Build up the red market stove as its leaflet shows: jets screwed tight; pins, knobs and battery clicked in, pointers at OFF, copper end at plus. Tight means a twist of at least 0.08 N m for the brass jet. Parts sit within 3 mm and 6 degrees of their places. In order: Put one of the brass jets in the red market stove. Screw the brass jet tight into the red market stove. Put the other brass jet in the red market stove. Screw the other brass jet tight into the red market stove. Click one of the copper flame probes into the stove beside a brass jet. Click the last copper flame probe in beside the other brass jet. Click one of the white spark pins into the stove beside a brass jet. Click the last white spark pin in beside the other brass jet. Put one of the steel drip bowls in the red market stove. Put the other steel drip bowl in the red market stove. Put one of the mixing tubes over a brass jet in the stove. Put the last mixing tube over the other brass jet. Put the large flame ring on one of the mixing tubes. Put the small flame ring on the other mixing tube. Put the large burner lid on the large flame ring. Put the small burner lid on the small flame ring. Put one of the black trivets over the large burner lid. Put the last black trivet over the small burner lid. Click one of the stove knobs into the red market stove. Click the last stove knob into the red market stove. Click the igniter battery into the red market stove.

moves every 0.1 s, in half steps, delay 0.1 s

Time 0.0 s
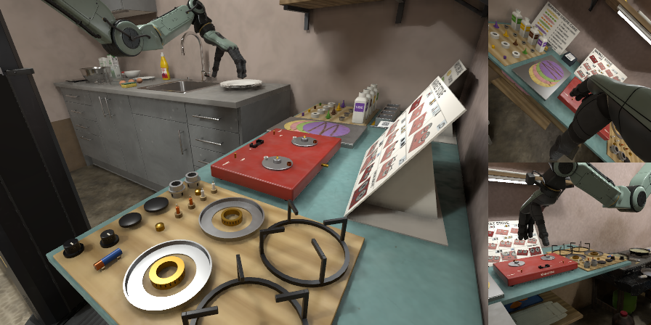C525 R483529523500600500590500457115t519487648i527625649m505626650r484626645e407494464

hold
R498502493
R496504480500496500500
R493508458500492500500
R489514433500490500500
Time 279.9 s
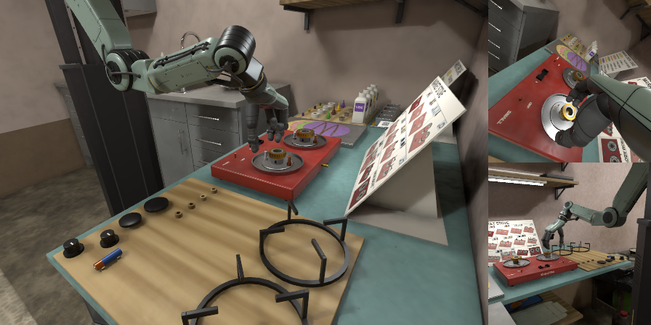C525 R511562409502600499563500577071t520511649i531601650m508602650r487549580e422516427

R397520454499530502500
R399524455499530502500
R401528456501528503500
R402528454501528503500
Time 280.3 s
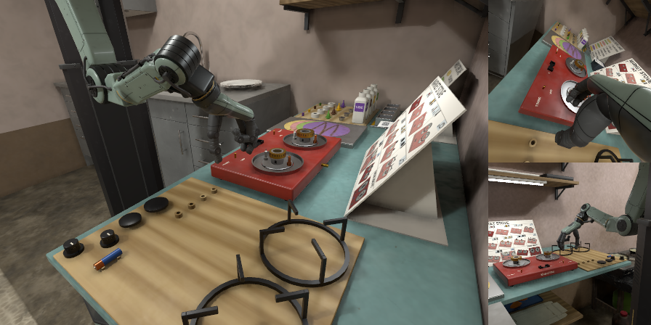C525 R489566399502600499579499561072t520510649i531601650m508602650r487549580e404524432

R400528453499530502500
R399528455499528502500
R401528456499528502500
R403528456499528504500
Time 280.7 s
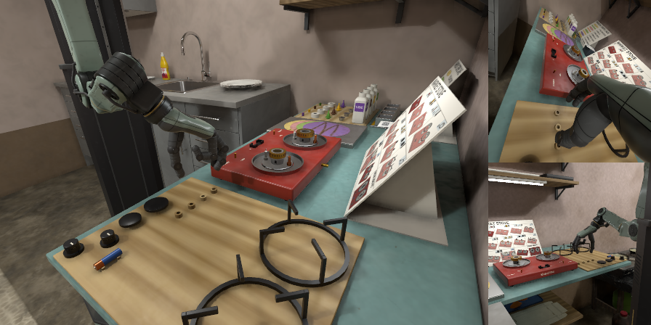C525 R467571390501600500590499543072t520510649i531601650m508602650r487549580e390528439

R410524459499526504500
R423522465499522502500
R445516475499516502500
R465510484499510504500
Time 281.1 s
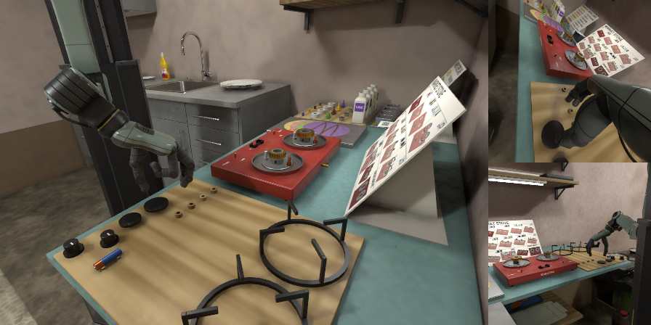C525 R450576382501600500596499527072t520510649i531601650m508602650r487549580e383529446

R484506492
R497502497499502502500
hold
R500500500
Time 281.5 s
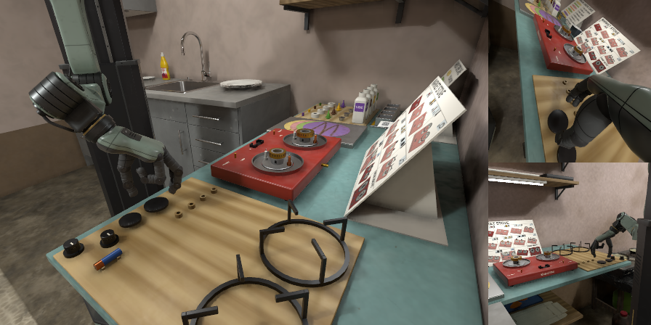C525 R444578379500600500598500520072t520510649i531601650m508602650r487549580e382529447

hold
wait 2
R500508500
R500516500
R500528500
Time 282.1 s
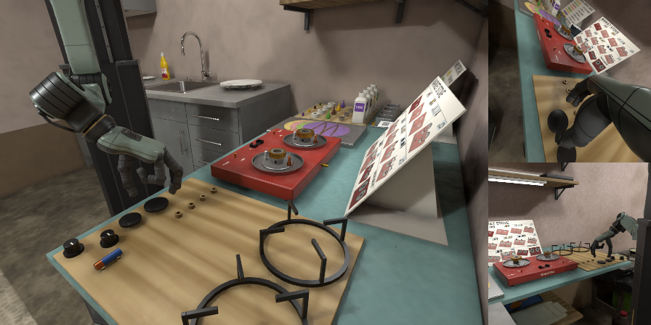C525 R444578379500600500598500520072t520510649i531601650m508602650r487549580e382529447

R499536502
R499534502
R498526499
R498518499
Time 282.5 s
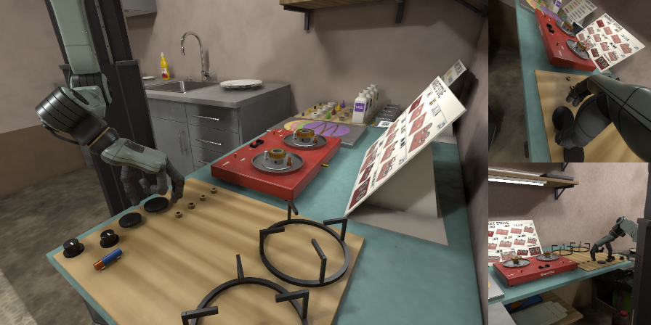C525 R443585379500600500598500520072t520510649i531601650m508602650r487549580e382529447

R500510500
hold
hold
Rt500502500i500499500m500498500
Rt500505500i500496500m500494500
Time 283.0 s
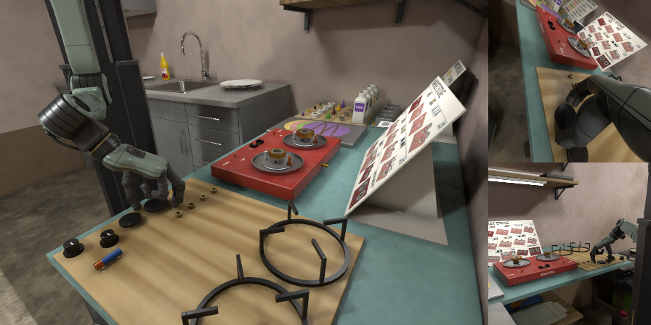C525 R443588379500600500598500520072t520510649i531601650m508602650r487549580e382529447

Rt500509500i500492500m500491500
Rt500511500i500490500m500489500
Rt500511500i500489500m500489500
Rt500498500i500489500m500489500
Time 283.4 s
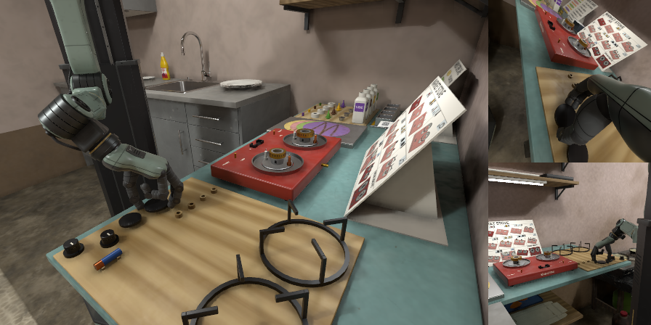C525 R443588379500600500598500520056t520518649i531594650m508593650r487549580e382529447

Rt500501500i499498500m500498499
Rt501509499i499498499m500497498r500500497
Rt501519498i499498499m500498498r500500496
Rt501518497i499495498m500495498
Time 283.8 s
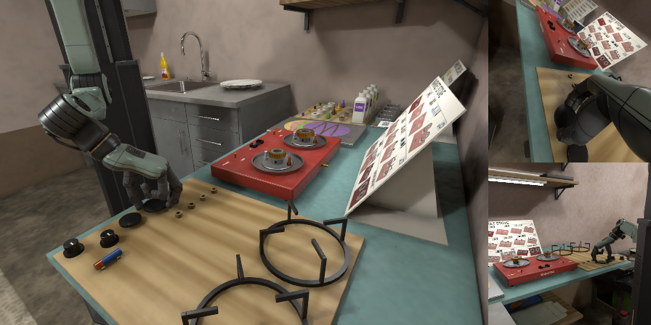C525 R443588379500600500598500520052t520518649i531590650m508589650r487549579e382529447

Rt501518497i499491499m500491498r500500497
Rr500500497
Rt501516498i499490499r500500497
Rr500500497
Rr500501497
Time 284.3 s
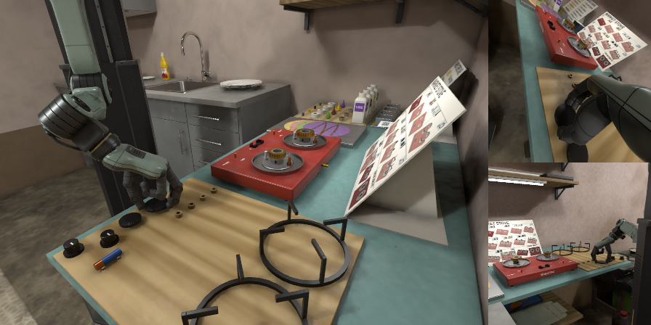C525 R443588379500600500598500520051t520520649i531590650m508590650r487549574e382529447

hold
R500496500r500501497
R500490500
R500478500t501517497r500501497
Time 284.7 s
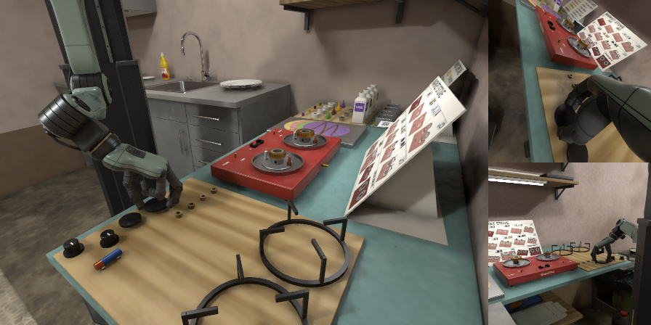C525 R443588379500600500598500520051t520520649i531590650m508589650r487550571e382529447

R500472500
R500474500
R500480500
R500490500
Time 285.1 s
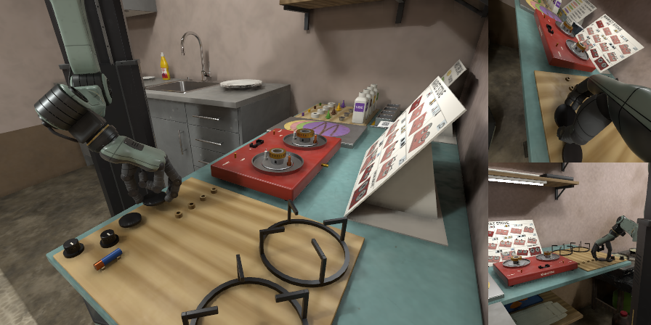C525 R443583379500600500598500520051t520520649i531590650m508589650r487551568e382529447

hold
hold
R500498500
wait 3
R509496505500502500500
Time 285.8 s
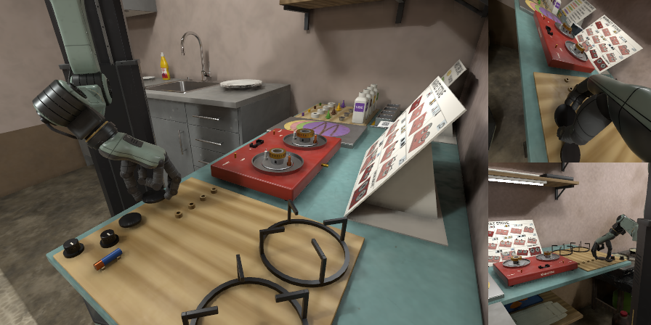C525 R443581379500600500598500520051t520520649i531590650m508589650r487551568e382529447

R519492513500506500500
R533488526500512500500
R550484538501520498500
R567478550501526498500
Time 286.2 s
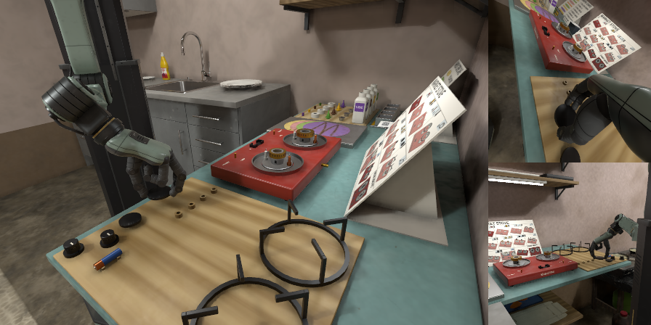C525 R448580382500600500599500515051t520520649i531590650m508589650r487551568e381529449

R577472558500530500500
R581472559500530500500
R579472559501530498500
R580472557499530496500
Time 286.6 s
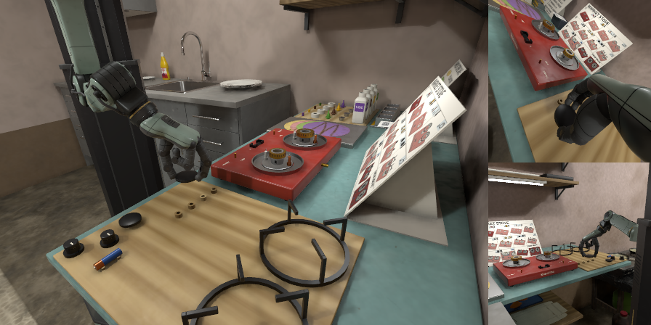C525 R464575394499600500600501494051t520520649i531590650m508589650r487551568e379530455

R580472557499530496500
R579472559501530498500
R581470559501530498500
R583472560501530498500
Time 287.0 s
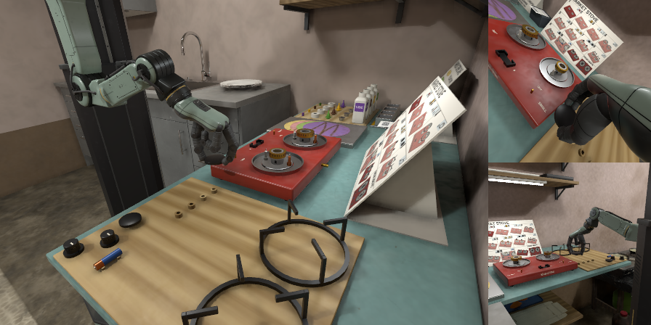C525 R481569406499600500596501471051t520520649i531590650m508589650r487551568e379530454

R587472561501532498500
R588474564501532498500
R588478564501532498500
R588484564501534498500
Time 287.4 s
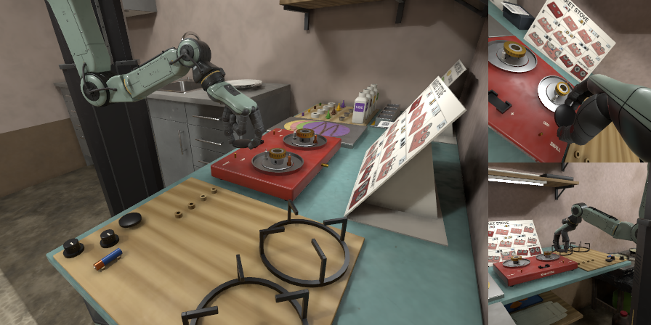C525 R500563420500600500586500449051t520520649i531590650m508589650r487551568e391529451

R588490564501534498500
R587492566501532498500
R589492566501532498500
R586490563500532500500
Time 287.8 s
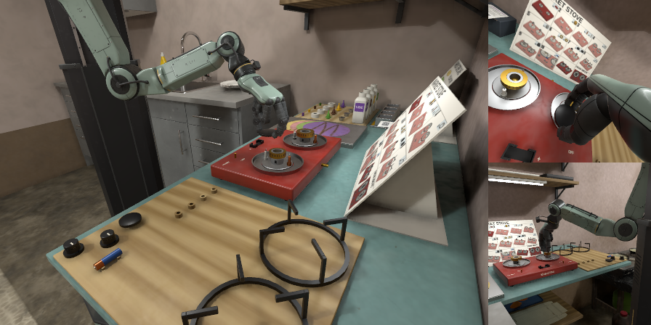C525 R517561432500600500572500431051t520520649i531590650m508589650r487551568e411524454

R583490560500532500500
R578492556501530498500
R569492551501526498500
R561494544501522498500
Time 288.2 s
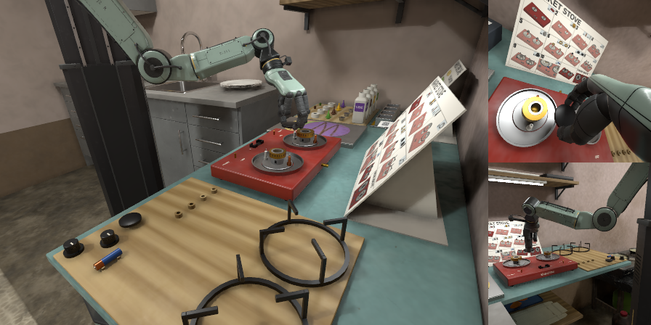C525 R538560447501600500551500414051t520520649i531590650m508589650r487551568e434513461

R547508535501518498500
R533520526501512498500
R518526515500506500500
R507522504
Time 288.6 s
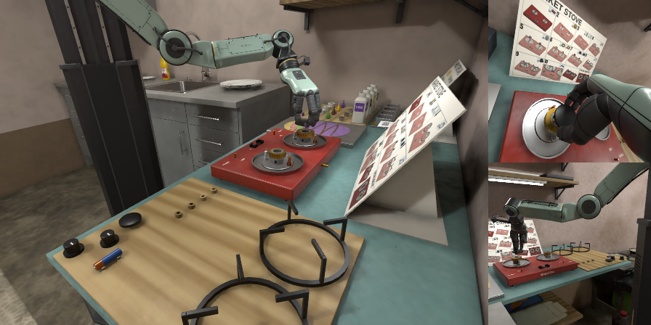C525 R549562455501600500538499407050t520520649i531590650m508589650r487551568e448502467

R500512500501500498500
hold
hold
hold
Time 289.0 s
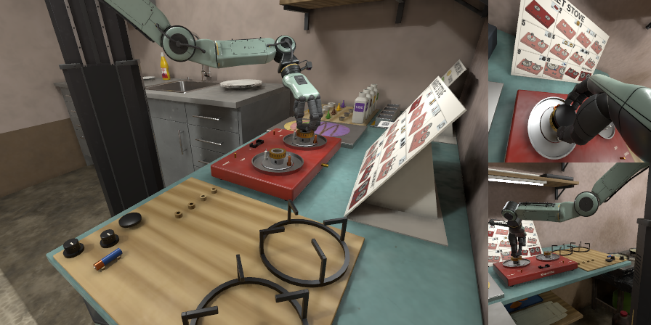C525 R550565456501600500537499407050t520520649i531590650m508589650r487551568e450500467

hold
R501502498502500501500
R501504498
R501508498
R500510500
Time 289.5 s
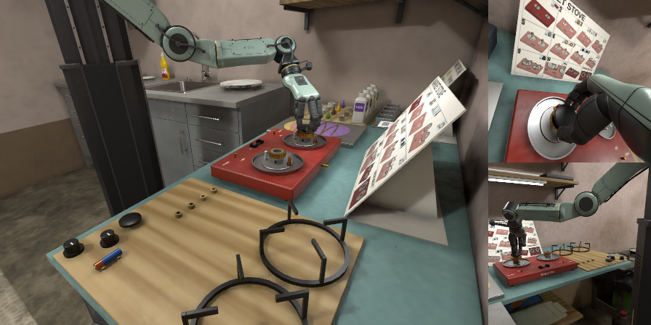C525 R550566456501600500537500407050t520520649i531590650m508589650r487551568e450500467

R499510502
R499508502
R500506500
hold
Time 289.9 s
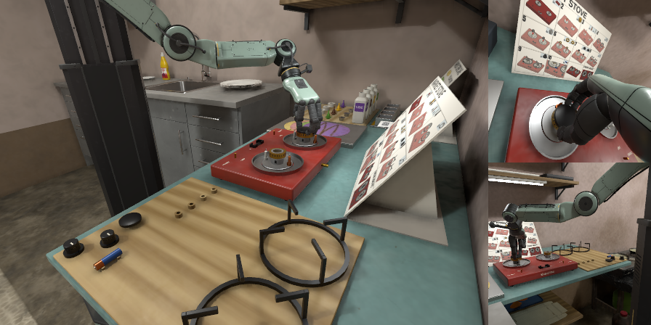C525 R550568456501600501537500407050t520520649i531590650m508589650r487551568e451499467

hold
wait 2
R498500499t500508499i500496499m500496499
Rt501500500i500499500m500499500
Rt500499500i500501500m500501500
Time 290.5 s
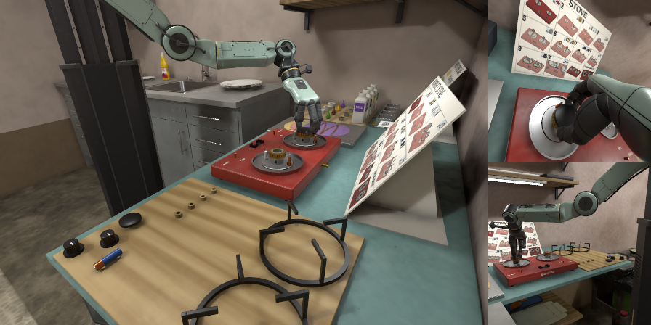C525 R550568456501600501537500407051t520519649i531590650m508589650r487551568e451499467

hold
Rt499500500i500501500m500501500
Rt500499500i500502500m500502500
Rt500496500i500506500m500506500r500500501
Rt500492500i499509500m500510500r500498506
Rt500494500m500507500r500499506
Rt500498500i500503500r500499507
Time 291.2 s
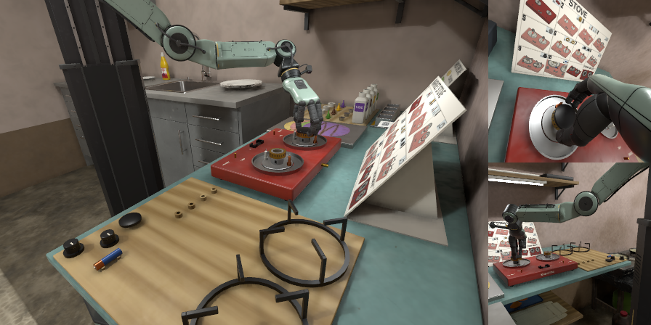C525 R550568456501600501537500407067t520512649i531598650m509598650r487549571e450499467

Rr500499506
Rr500499505
Rt500501500r500499504
Rr500500502
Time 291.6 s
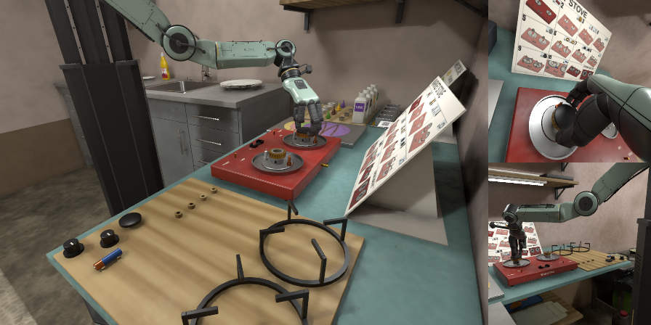C525 R550568456501600501537500407069t520512649i531600650m509600650r487548578e450499467

hold
hold
R500486500
R499474497t500502500i500499500m500498500
R487464489499496502500t500501500i500501500m500499500
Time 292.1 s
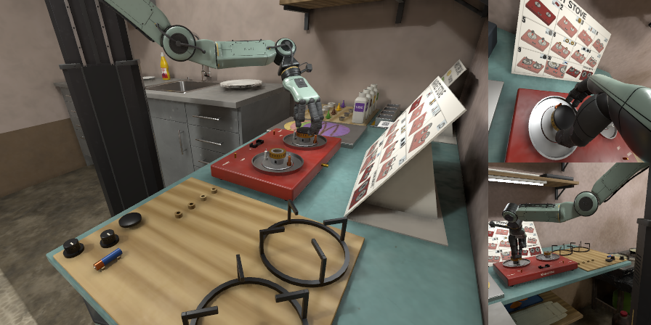C525 R551566456501600501537500407068t520512649i531600650m509600650r487548580e450500467

R471462480499490502500t500505500i499498500m500497499r500500499
R457474466500484500500t500501500i500499500r500501500
R443492455500480500500i500501500m500499500r500500501
R435502448500476500500t500506500i500498500m500497500r500500499
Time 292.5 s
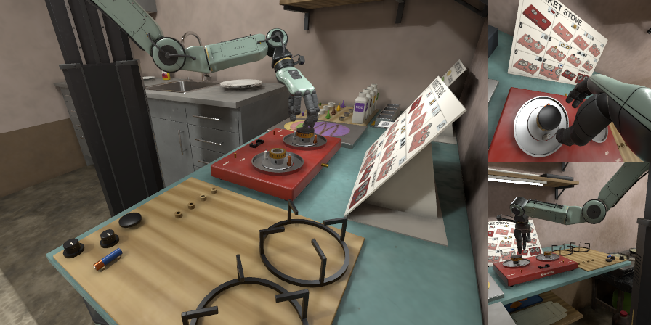C525 R543560450501600500545500411063t520515649i531599650m509597649r487549579e442507464

R429506442500474500500t500501500m500499500r500499500
R420506437499472502500t500504500m500498500r500500499
R415506433499470502500t500498500m500501500r500500501
R414506430500468500500
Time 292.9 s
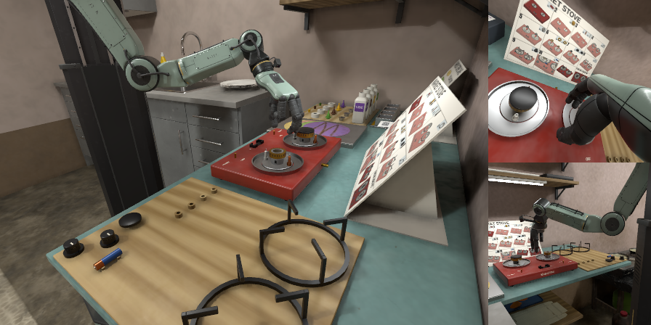C525 R527561438500600501562500422059t520518649i531597650m509595650r487548579e423520456

R412506430500468500500
R412506430499468502500
R412508430499468502500
R413512432500468500500
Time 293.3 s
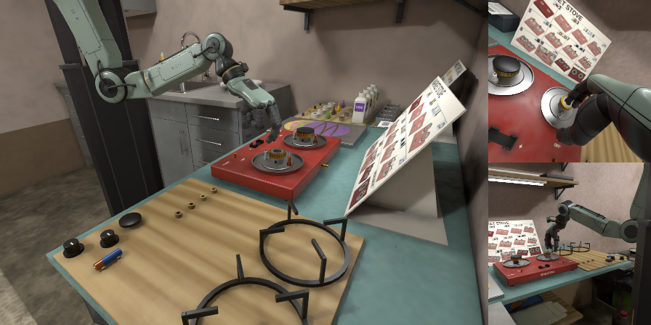C525 R508562422500600500580500440061t520516649i531597650m509596650r487548580e401527451

R413516432500470500500
R413518432499470502500
R417518434499470502500
R419518434500470500500
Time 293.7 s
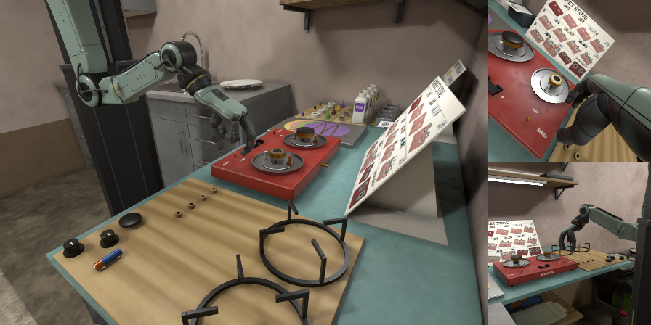C525 R489565408500600501592500461061t520516649i531597650m509596650r487548580e386529451

R420518437498470499500
R422518437497472501500
R422520437499472502500
R420520437499470502500
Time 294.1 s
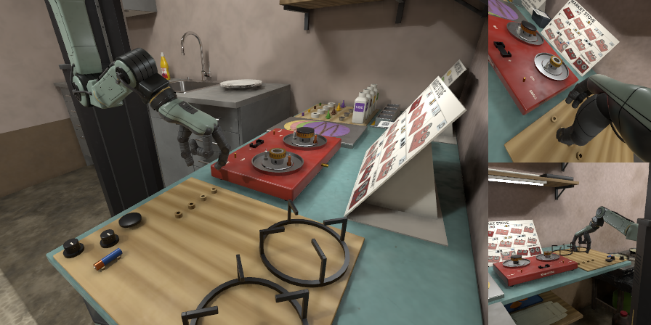C525 R471569394501600500598499482061t520516649i531597650m509596650r487548580e380530453

R417520434499470504500
R416520431499468504500
R416520431499468502500
R416520431499468502500
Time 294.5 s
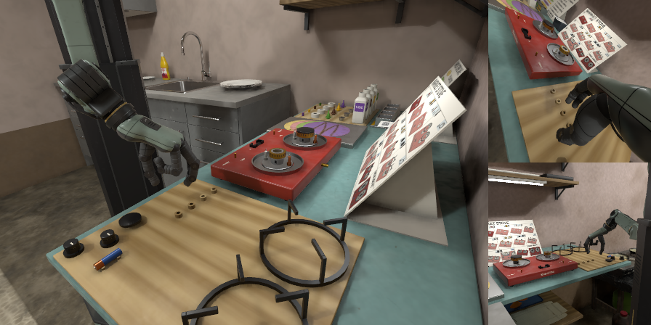C525 R453573379501600500600499506061t520516649i531597650m509596650r487548580e382529449

R420518437501470504500
R430516444501474504500
R450512460499482504500
R469506474499488504500
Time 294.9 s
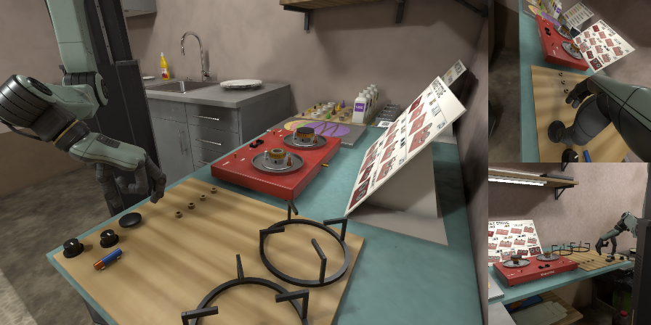C525 R436577366502600500596498526061t520516649i531597650m509596650r487548580e384528437

R485502489
hold
hold
hold
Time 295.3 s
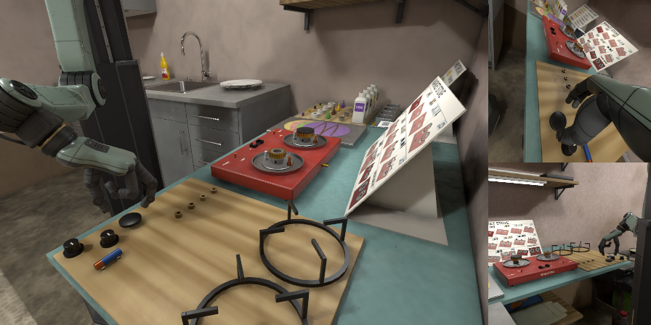C525 R433578364501600500595500530061t520516649i531597650m509596650r487548580e384527433

hold
R500514500
R500528500
R501540503
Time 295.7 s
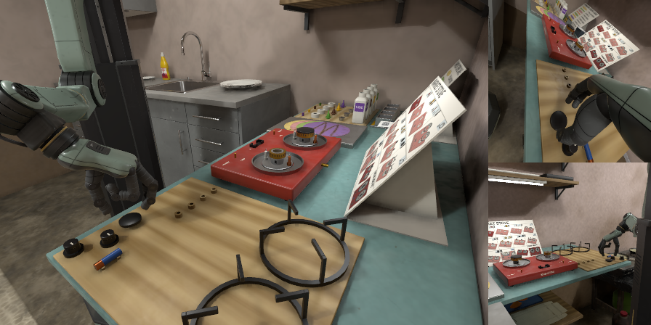C525 R433580364500600500595500530061t520516649i531597650m509596650r487548580e384527433

R502542501499500502500
R500532500
R498518499500500500500
hold
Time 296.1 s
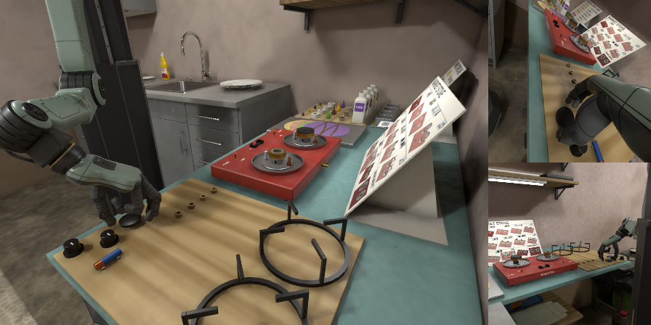C525 R433587364499600500595501530061t520516649i531597650m509596650r487548580e385527433

R500502500
hold
Rt500503500i500496500m500497500
Rt500507500i500493500m500493500
Rt500510500i500490500m500490500
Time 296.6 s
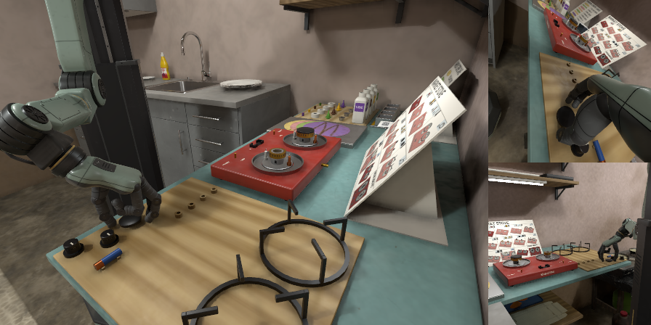C525 R433588364500600500595500530060t520517649i531596650m509596650r487548580e385527433

Rt500511500i500489499m500489500
Rt500502500i500489499m500489500
Ri500498500m500496500
Rt500506498i499497499m500500499r500500499
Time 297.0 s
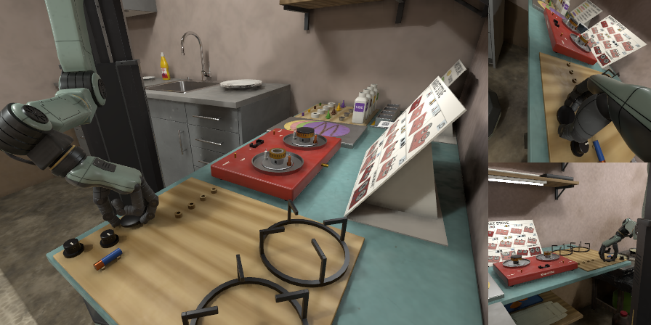C525 R433588364500600500595500530042t520524649i531586650m509585650r487548580e385527433

Rt501515497i499497499m499500498r500500496
Rt501518496i499494498m499497498
Rt502515497m499494498r500500496
Ri499490498m500493498r500500497
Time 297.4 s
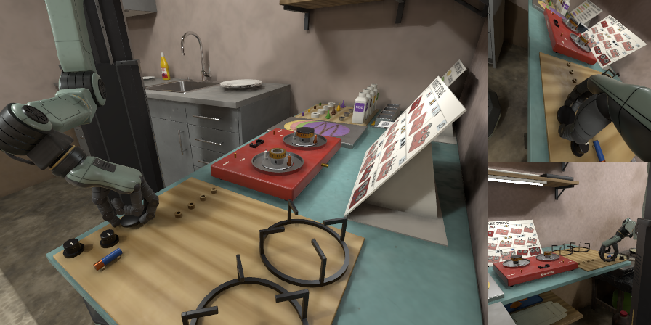C525 R433588364500600500595500530041t519526648i531586650m508585649r487548577e385527433

Rr500500497
Rt501514498r500500497
Rr500501497
hold
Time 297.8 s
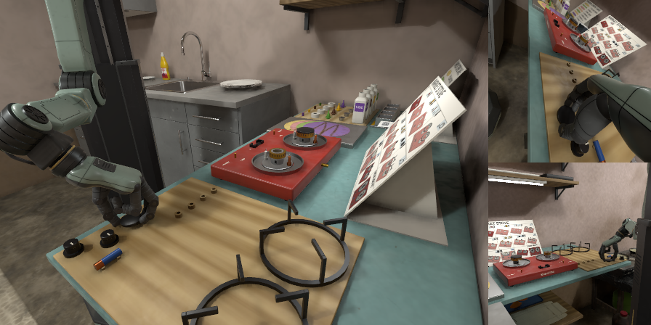C525 R433588364500600500595500530040t520526648i531586650m508585649r487548573e385527433

R500496500t501515497r500501497
R500492500
R500484500r500501497
R500476500
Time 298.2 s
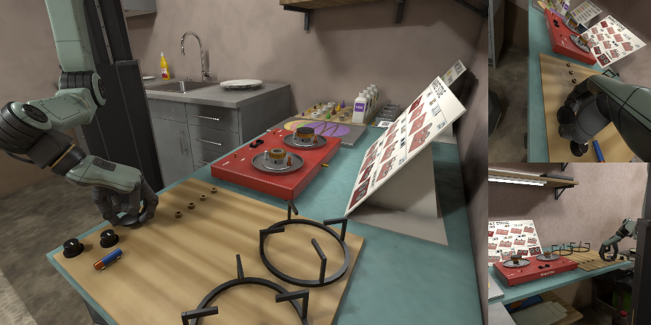C525 R433588364500600500595500530040t519525648i531586650m508584649r487550570e385527433

R500474500
R500478500t502515497r500502499
R500484500
hold
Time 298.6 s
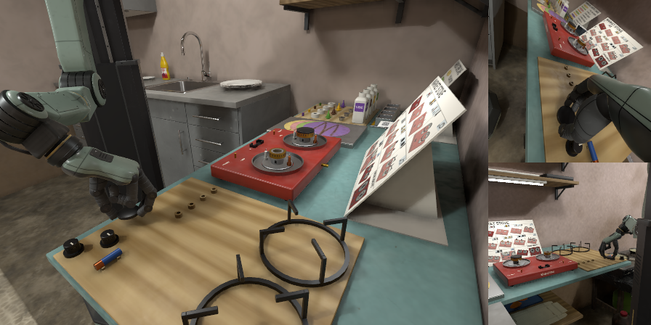C525 R433582364500600500595500530040t519526648i531586650m508584649r487551568e385527433

hold
hold
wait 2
R509496505500498500500
R520494511500496500500
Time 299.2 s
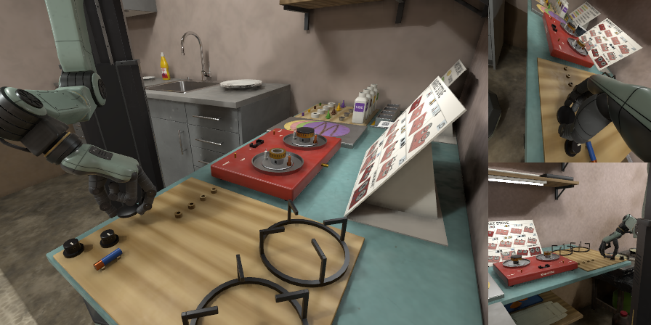C525 R433582364500600500595500530040t519526648i531586650m508584649r487552567e385527433

R535490520500492500500
R553486531500488500500
R571482539500484500500
R584478546502482501500
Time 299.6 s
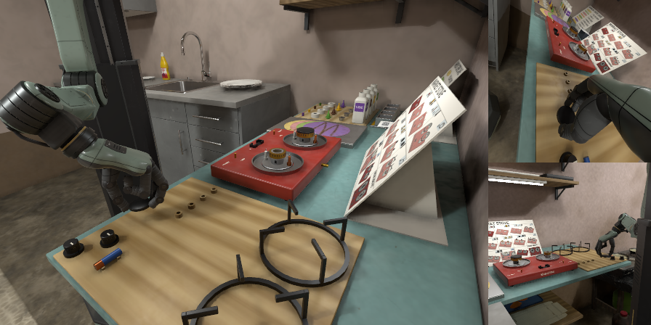C525 R439580367499600500594501534040t519526648i531586650m508584649r487552567e386527434

R589476549503480499500
R590476552501480498500
R590476552501480498500
R591476550501480498500
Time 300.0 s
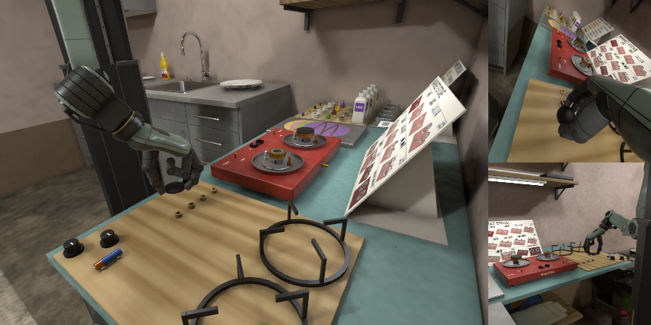C525 R460575379498600500587501549040t519526648i531586650m508584649r487552567e392526432

R591476550503480499500
R591476550503480499500
R591476550501480498500
R591476550501480498500
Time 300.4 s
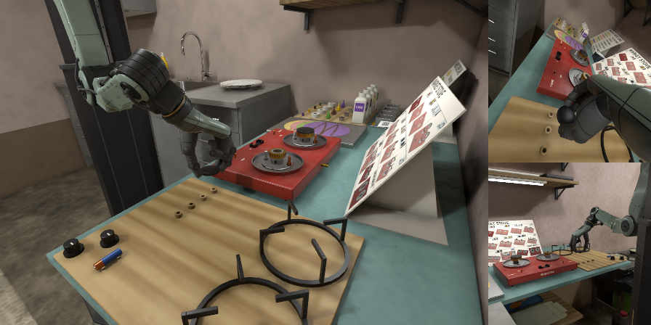C525 R480570390498600500579501562040t519526648i531586650m508584649r487552567e402524429

R591476550503480499500
R591474550503480499500
R591474550501480498500
R591476550501480498500
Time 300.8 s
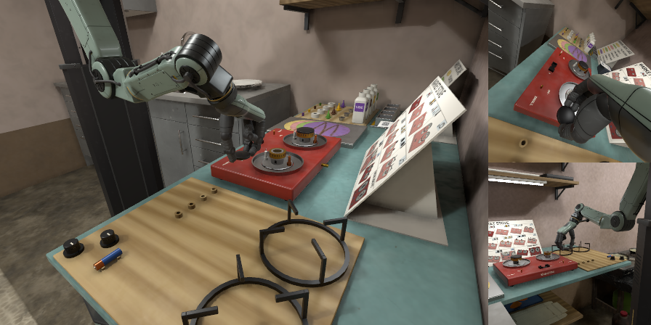C525 R500565401497600501568501573040t519526648i531586650m508584649r487552567e416518426

R583478547501482498500
R571482541501484498500
R554498529501488498500
R536516519501492498500
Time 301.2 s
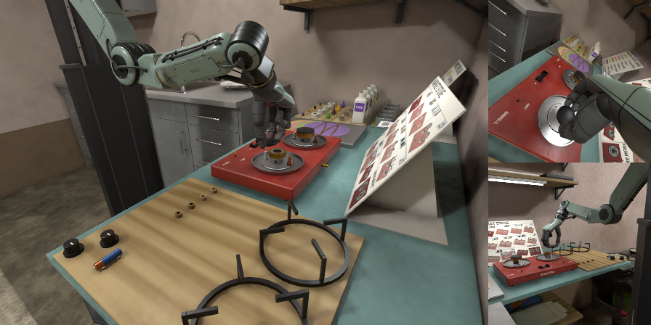C525 R518561412497600500557501582040t519526648i531585650m508584649r487552567e431510425

R516524508
R503520503
R500510500501500498500
hold
